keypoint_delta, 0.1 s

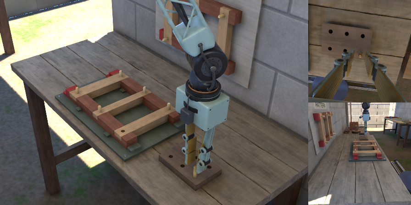R 123 808 876, -1 100 1, 63 2 -78, 34. Camera 1693, 0 57 82, 100 0 0

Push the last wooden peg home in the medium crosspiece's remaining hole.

R499516500502501498502499498
